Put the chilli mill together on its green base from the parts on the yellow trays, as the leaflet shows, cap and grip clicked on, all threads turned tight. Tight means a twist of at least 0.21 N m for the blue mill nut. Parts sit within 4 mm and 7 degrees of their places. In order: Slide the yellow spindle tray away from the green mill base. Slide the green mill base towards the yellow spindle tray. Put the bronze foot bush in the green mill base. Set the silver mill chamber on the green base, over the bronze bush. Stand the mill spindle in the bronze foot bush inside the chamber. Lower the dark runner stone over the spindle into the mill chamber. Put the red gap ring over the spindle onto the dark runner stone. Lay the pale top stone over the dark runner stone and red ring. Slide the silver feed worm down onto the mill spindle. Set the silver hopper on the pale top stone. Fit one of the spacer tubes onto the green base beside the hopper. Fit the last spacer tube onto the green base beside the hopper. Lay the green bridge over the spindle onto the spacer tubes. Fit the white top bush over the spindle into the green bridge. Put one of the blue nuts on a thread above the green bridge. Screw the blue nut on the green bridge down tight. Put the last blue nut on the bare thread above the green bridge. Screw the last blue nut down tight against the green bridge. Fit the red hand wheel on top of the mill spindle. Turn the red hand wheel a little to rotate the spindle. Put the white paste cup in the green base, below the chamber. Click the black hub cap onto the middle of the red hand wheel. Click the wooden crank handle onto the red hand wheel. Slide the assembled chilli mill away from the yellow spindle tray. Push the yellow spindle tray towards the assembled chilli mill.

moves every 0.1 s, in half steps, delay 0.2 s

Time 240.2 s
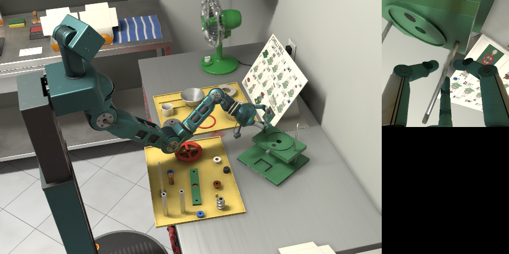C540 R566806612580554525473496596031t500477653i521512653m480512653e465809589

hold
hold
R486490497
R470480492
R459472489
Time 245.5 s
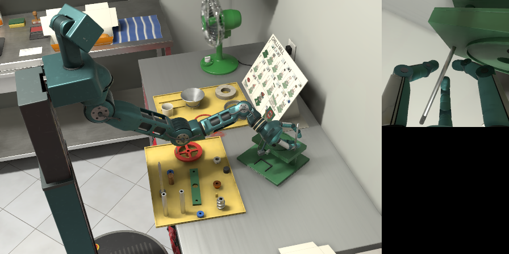C540 R593809583586550507494496600028t500478653i519511653m480511653e479789579

R500500500
Rt500504500i496498500m503498500
Rt500505500i495497500m505497500
Rt500505500i495497500
Rt500505500i495497500m505497500
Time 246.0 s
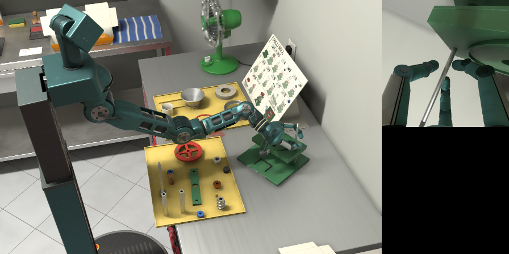C540 R593809583586550507494496600025t500480653i518510653m482511653e479788579

Rt500505500i495497500m505497500
Rt500505500i495497500m505497500
Rt500505500i494497500m505497500
Rt500505500i494497500m505497500
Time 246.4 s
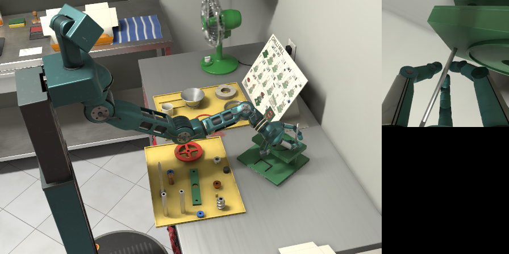C540 R593809583586550507494496600011t500486653i512507653m488507653e479788579

Rt500505500i494497499m505497499
Rt500505500m505497499
Rt500507497i490494494m509495495
Rt500515491i480488486m519489487
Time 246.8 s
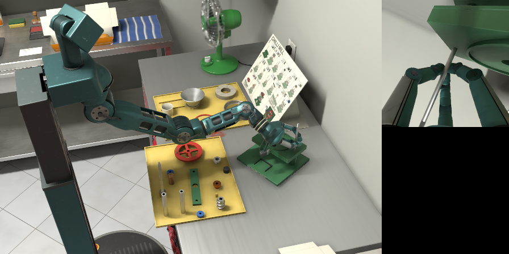C540 R593809583586550507494496600001t500491653i507504654m492504653e479788579

Rt500514492i481489487
Rt500514492i481489487
Rt500514492i480489487
Ri480488486m519489487
Rt500515491i479488485m520489486
R496496499t500516490i478488484m521488485
R493492498
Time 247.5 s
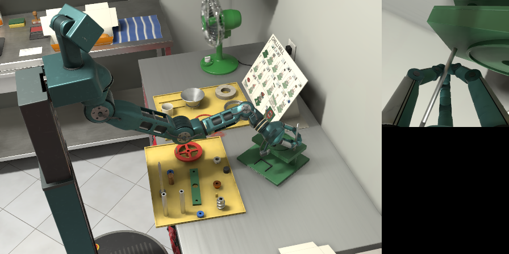C540 R593810583586550507494496600000t500493652i506503653m494503652e479788579

R490488498t500518489i476486482m523487483
R486484497t500520487i473484478m526485479
R485482496t500523484i470483474m529483475
R482484495t500525482i467481470m531482472
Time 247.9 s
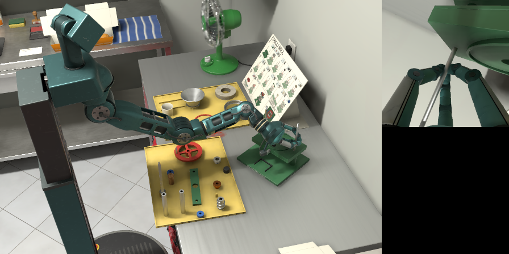C540 R593809583586550507494496600000t500493652i506503653m494503652e478789579

R477482494t500527481i466480468m533481470
R475482494
R472482491
R469482491499502501500
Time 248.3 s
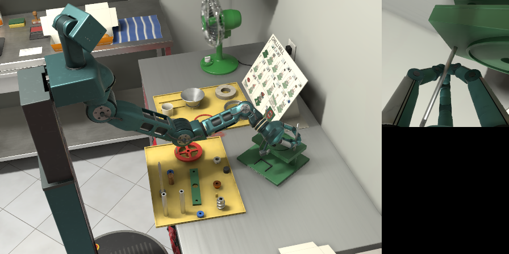C540 R593809583586550508494495600000t500493652i505503653m495503652e478790579

R466482491t500527480
R462482490
R461482488
R458482488i464479466
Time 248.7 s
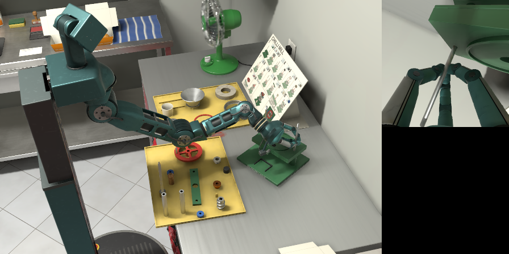C540 R592808583586550508494495600000t500493653i506504654m497502651e477791578

R455482488
R452482488
R453482489
R455482491
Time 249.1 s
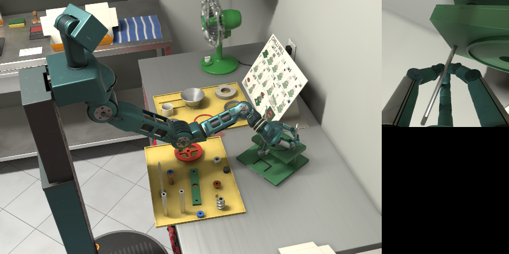C540 R591808582586550508494495600000t500492653i507504654m497502651e476793578

R455482491
R453482492
R453482492
R452480494497502503500t500530479
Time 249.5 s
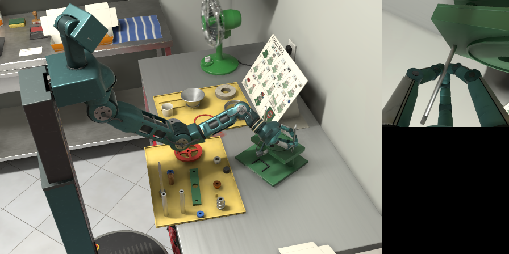C540 R589808581586550508494495600000t500491653i506504654m497502652e474795577

R453480495
R452480497
R453480498
R453480498
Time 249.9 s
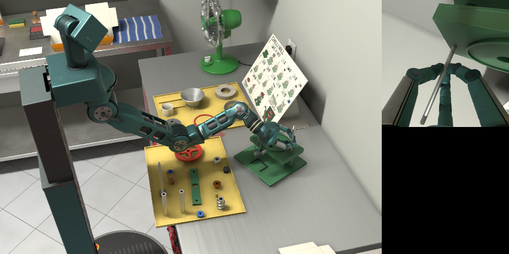C540 R587808580586551507494495600000t500491653i506504654m497502652e473796577

R453478501
R453478501
R453478501
R455478502499500501500
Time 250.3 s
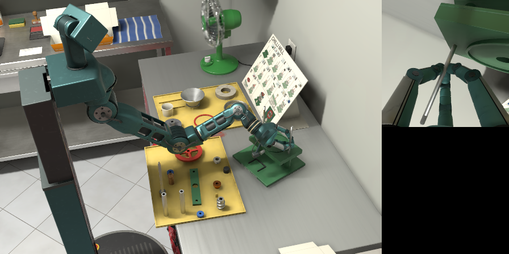C540 R585808579585552507495496600000t500491653i507504654m497502651e472797577

R455476502
R453476504
R453476504
R455476505
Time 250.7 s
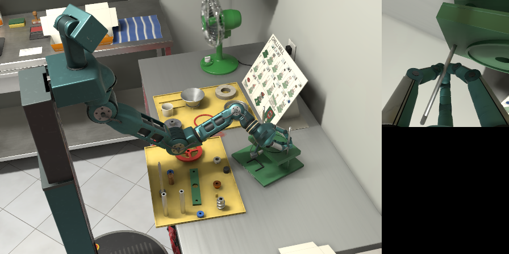C540 R583808578585552507495496600000t500491653i507504654m497502651e471799576

R455476505
R456474506
R455474508
R455474508
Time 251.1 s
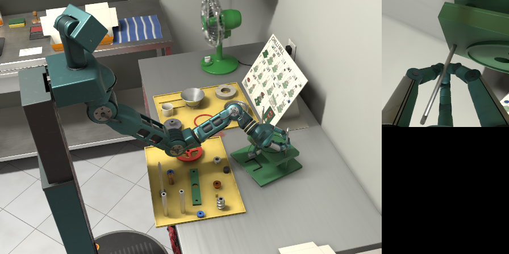C540 R581808577585553507495496600000t500491653i507504654m497502651e470800576

R455474508
R456474509500500500500
R456474509
R456472509
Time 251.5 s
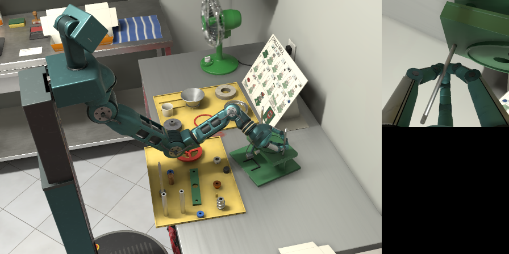C540 R579808577584553507495496600000t500491654i507504654m497502651e468801575

R456472509
R456472509
R456472509
R457472511
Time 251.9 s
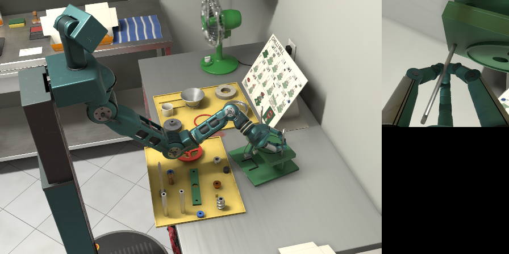C540 R577807576584554507495495600000t500491654i507504654m497502651e467802575

R457472511499500499500
R457472511
R457472511
R457472511
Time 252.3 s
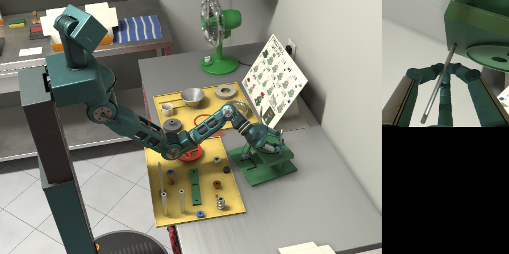C540 R575807575584554506495496600000t500490654i507504654m497502651e466804575

R457472511
R457472511
R457472511
R457472511499498499500
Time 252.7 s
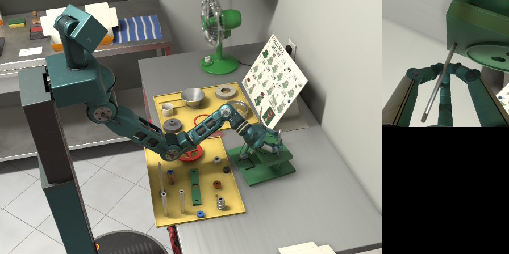C540 R573807575584554506495496600000t500490654i507504654m497502651e465805574

R457472511
R457472511
R457472511500500500500
R457472511
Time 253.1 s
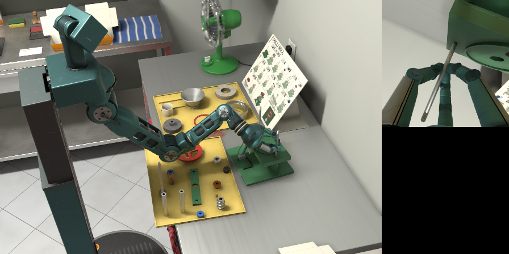C540 R571806574584554507495496600000t500490654i507504654m497502651e464806574

R457472511
R457474511
R459474512
R459474512
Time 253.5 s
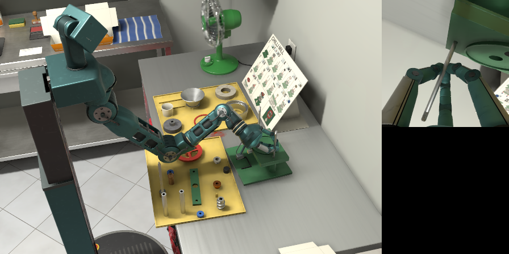C540 R569806574583555507495496600000t500490654i507504654m497502651e463806574

R459474512
hold
hold
hold
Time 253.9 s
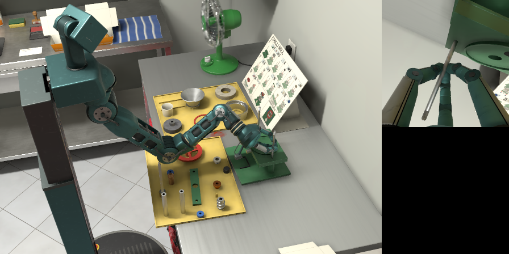C540 R568806573583555506495496600000t500490654i507504654m497502651e462807574

R472478514
R480484511
R486490508
R494496506
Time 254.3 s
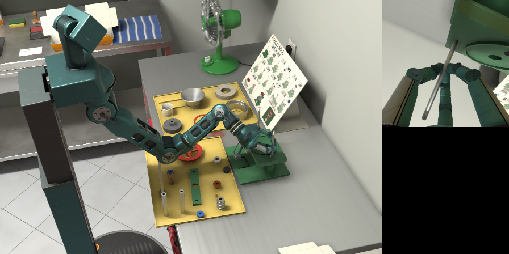C540 R568806573583555506495496600000t500491654i507504654m497501651e462807573

R500502503t500523485i471483476m524486479
R499502504t500507497i489494494m509495495
Rt500498501i501500500m499500500
Rt500494500i505503499m494503500
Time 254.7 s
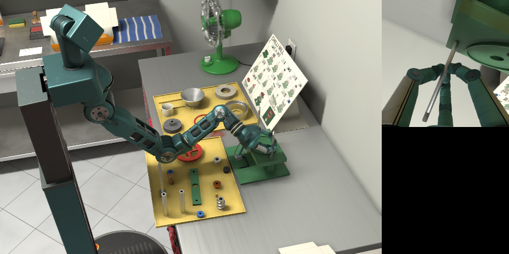C540 R568806573584554507495496600000t500492653i507504654m497502651e463806573

Rt500490499i507504498m490506500
R499500501t500485498i510506498m486508501
Rt500486498i510506499m487507501
Rt500494500i507504500
